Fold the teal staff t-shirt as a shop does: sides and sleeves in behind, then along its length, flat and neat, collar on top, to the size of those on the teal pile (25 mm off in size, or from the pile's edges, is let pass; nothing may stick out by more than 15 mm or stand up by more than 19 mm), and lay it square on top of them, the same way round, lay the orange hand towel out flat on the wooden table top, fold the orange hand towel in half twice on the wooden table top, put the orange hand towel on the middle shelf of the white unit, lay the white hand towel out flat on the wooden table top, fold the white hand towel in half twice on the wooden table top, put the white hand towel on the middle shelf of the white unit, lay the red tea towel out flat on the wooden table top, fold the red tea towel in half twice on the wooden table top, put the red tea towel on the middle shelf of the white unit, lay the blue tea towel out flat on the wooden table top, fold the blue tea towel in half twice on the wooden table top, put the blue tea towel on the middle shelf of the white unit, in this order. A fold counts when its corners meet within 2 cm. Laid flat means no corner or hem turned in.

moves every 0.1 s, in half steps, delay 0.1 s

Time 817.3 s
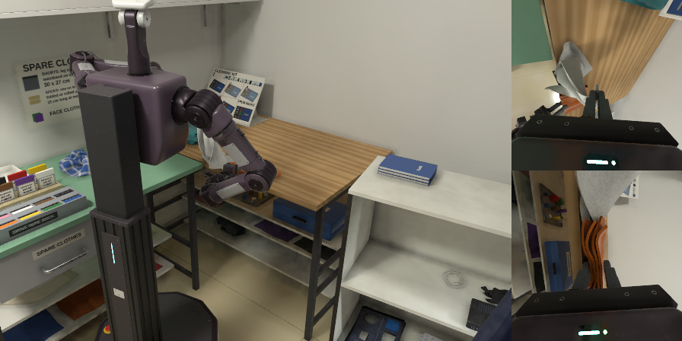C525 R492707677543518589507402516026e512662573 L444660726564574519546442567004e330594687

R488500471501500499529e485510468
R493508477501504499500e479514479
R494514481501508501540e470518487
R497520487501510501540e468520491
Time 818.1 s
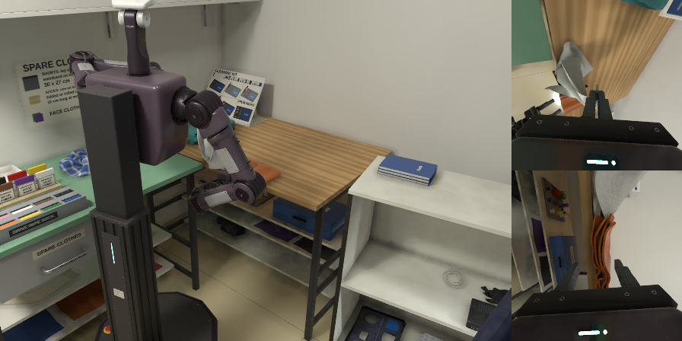C525 R489712671549517586509402515066e503668566 L444660727564574519546442567004e330594687

hold
hold
hold
R503500519e491506505
R503500540e482512510
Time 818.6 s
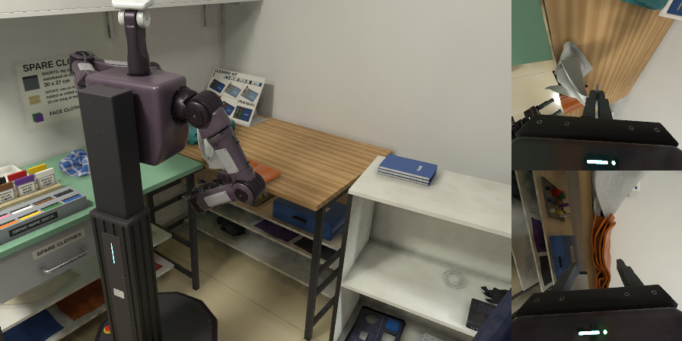C525 R490712672549517586509402515074e502668567 L444660726564574519546442567004e330594687

R502500557e480512526
R502500568
R503500567
R502504554
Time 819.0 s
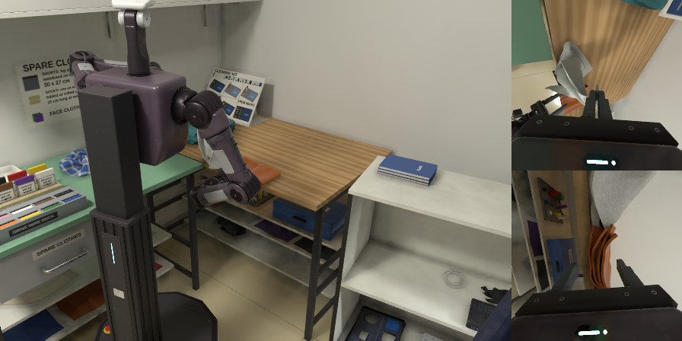C525 R490713685549517586508401515074e497671574 L444659727564574519546442567004e330594687

R503504537
R503504524
R502510514
R501514510
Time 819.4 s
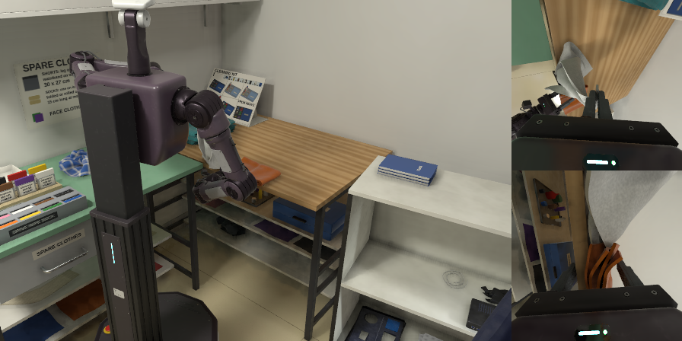C525 R491715693549517586509402515074e495672579 L444660726564574519546442567004e330594687

R501518507
R501520504
R501518501
R501514499
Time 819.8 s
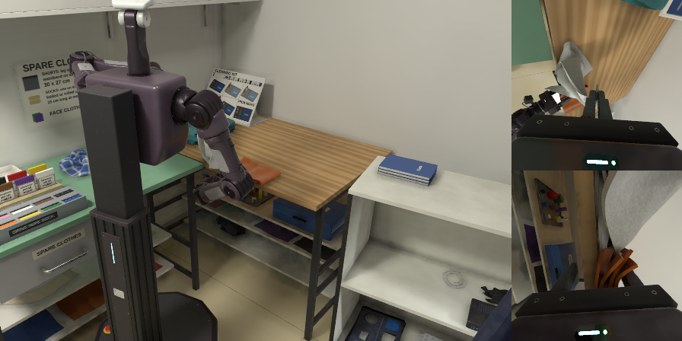C525 R491718695549517586508401515074e493672580 L444660727564574519546442567004e330594687

R500508497
hold
hold
hold
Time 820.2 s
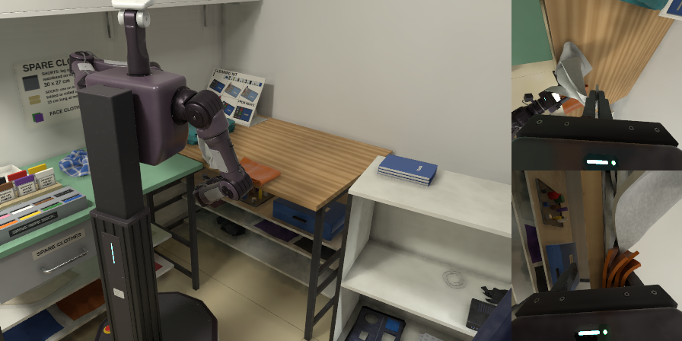C525 R491720695549517586509401515075e492673581 L444660727564574519546442567004e330594687

hold
R498502494 L499498496
R495502491 L495496491
R491500487 L492494488
R488500481 L491492484
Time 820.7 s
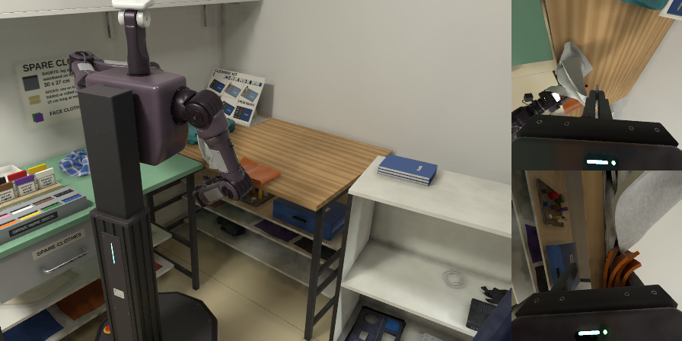C525 R490720694549517586509401515075e492673580 L443659725564574519546442567004e329594686

R487500479 L491492484
R487500479 L491492484
R487502482 L490492485
R487500482 L490492485
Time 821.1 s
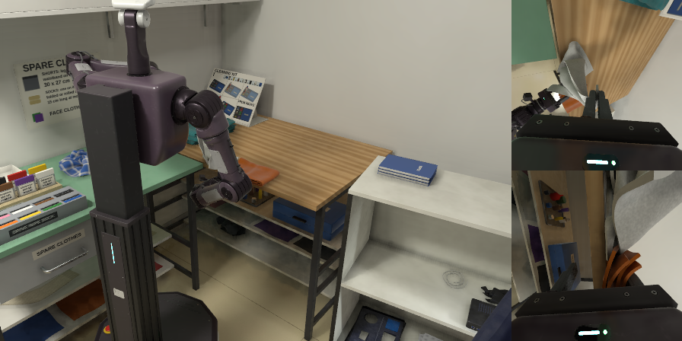C525 R487720690549517586508402515075e491673578 L441658722564574519546442567004e326594685

R488500484 L492492488
R492500488 L494494490
R496500493
hold
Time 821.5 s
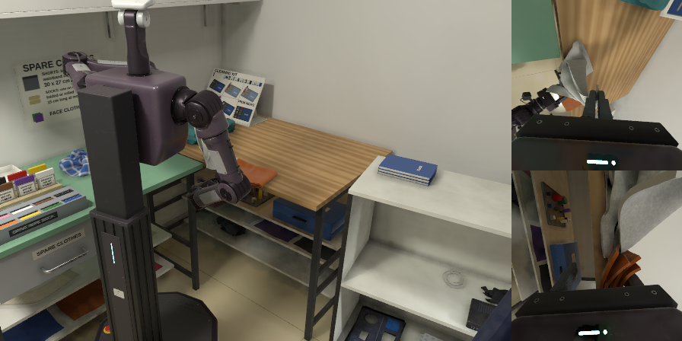C525 R485720688549517586509402515074e490673577 L439657721564574519546442567004e324594683

hold
hold
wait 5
R500492497500500500488
R499486496500500500473
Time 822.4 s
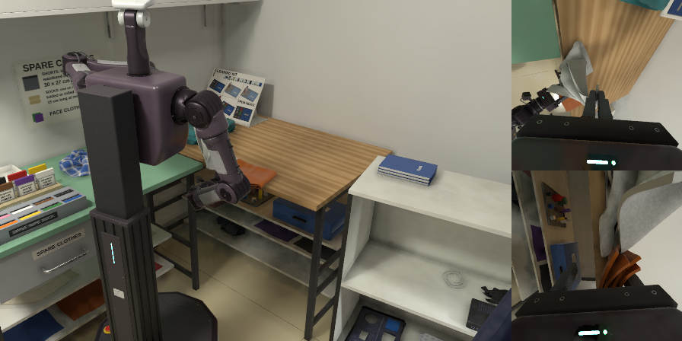C525 R485720688549517586508402515074e491673576 L439657721564574519546442567004e324594683

R498484494501500499500
R496482496504500499460e507498505
R499480496504500499500 Le504492502
R499482496504500499474
